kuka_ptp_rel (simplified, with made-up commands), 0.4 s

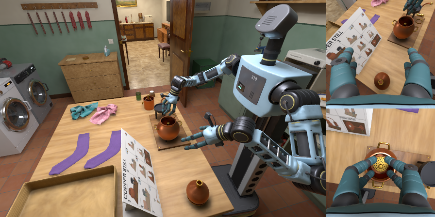R joints 37 38 -40 109 43 -89 120, 528 -172 257, 38 11 -92, 26 -97 -1, 14, tips 19 -15 131, 19 15 131, -19 22 131, -19 -23 131. L joints 3 46 7 132 -107 77 -114, 455 199 370, 49 -57 -66, -81 -57 -12, 112, tips 19 66 131, 19 -66 131, -19 -66 131, -19 66 131. Torso joints 812. Base. Camera 653 667 867, -10 -82 -57, -99 14 -2

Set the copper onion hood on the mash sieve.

R: PTP_REL {A1 0.08, A2 -0.04, A3 0.00, A4 -0.08, A5 0.03, A6 -0.04, A7 -0.03}
R: GRIP(14.9)
L: PTP_REL {A1 -14.97, A2 -2.69, A3 5.30, A4 -3.39, A5 -3.37, A6 -3.90, A7 -7.64}
